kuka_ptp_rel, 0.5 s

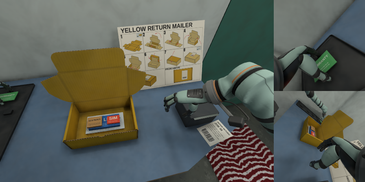R joints 43 51 -12 129 111 -97 22, 427 -129 929, 4 13 -99, 34 93 14, 45, tips 12 11 104, 17 68 106, 4 68 105. L joints 40 69 -10 54 87 -65 12, 582 625 820, 0 0 -100, -97 -23 0, 70, tips 12 2 105, 18 -80 105, 3 -80 105. Torso joints 172. Base. Head 0 35. Camera 194 1 1286, 67 0 -74, 0 -100 0

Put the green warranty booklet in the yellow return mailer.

R: GRIP(44.6)
L: PTP_REL {A1 0.04, A2 -0.13, A3 -0.04, A4 -0.17, A5 -0.09, A6 0.14, A7 -0.14}
L: GRIP(44.1)
L: SET_thumb({thumb_x 0.1, thumb_y -11.4, thumb_z 0.1})
L: SET_index({index_x 0.0, index_y 13.6, index_z 0.1})
L: SET_middle({middle_x 0.0, middle_y 10.0, middle_z 0.1})
